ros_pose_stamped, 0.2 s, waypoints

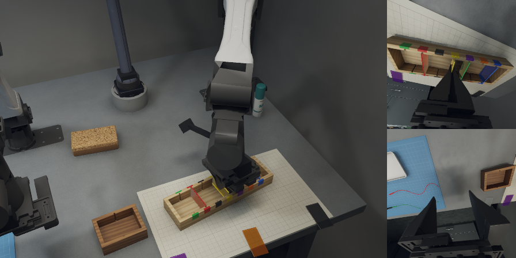R 397 -293 114, -1 5 -100, -5 100 5, 75. L 403 85 33, 17 3 -98, -16 99 1, 1. Camera 871 -176 656, -69 30 -66, 39 92 0
right_pose: {position: {x: 0.3971, y: -0.2932, z: 0.1143}, orientation: {x: 0.024, y: -0.999, z: -0.024, w: 0.003}}
right_gripper: {position: 0.0750}
left_pose: {position: {x: 0.4035, y: 0.0851, z: 0.0334}, orientation: {x: -0.079, y: 0.993, z: 0.010, w: 0.087}}
left_gripper: {position: 0.0010}

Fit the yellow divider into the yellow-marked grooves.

right_pose: {position: {x: 0.3971, y: -0.2931, z: 0.1143}, orientation: {x: 0.024, y: -0.999, z: -0.024, w: 0.003}}
left_pose: {position: {x: 0.4030, y: 0.0852, z: 0.0291}, orientation: {x: -0.078, y: 0.994, z: 0.012, w: 0.078}}
left_gripper: {position: 0.0000}
